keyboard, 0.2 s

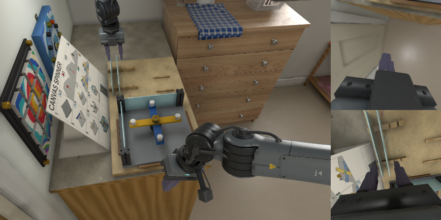R -196 594 842, 0 100 0, 98 0 19, 42. L 28 607 267, -37 93 -7, 91 37 18, 0. Base. Camera 1572, 3 74 67, 100 -4 0

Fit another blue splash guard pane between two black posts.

R> a4 f15 w17
